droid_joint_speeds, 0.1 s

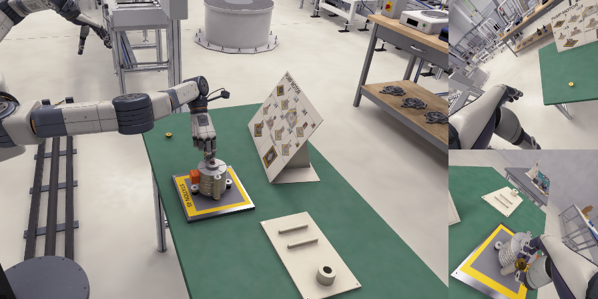R joints 103 47 -113 72 78 -108 137, 580 -458 994, 0 0 -100, -44 -90 0, 21, tips 16 29 124, 24 65 126, 6 64 125, -10 43 56, -22 42 50. L joints 116 34 -79 110 83 -97 74, 496 86 1225, 0 0 -100, -100 0 0, 96, tips 15 12 123, 21 -106 124, 4 -106 125, -13 -107 122, -28 -104 102. Torso joints 694. Camera -127 -1220 1714, 60 58 -56, 71 -70 4

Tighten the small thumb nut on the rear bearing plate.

[0.31, 0.55, -0.25, 0.91, -0.62, 0.95, -1.42, 0.68, -0.005, -0.021, 0.000, 0.000, 0.020, 0.001, -0.001, 0.023, 0.001, 0.000, -0.001, 0.016, 0.000, 0.000, 0.000, -0.01, -0.01, -0.01, -0.04, -0.01, 0.01, -0.02, 0.00, 0.000, 0.000, 0.000, 0.000, 0.000, 0.000, 0.000, 0.000, 0.000, 0.000, 0.000, 0.000, 0.000, 0.000, 0.000, 0.000]
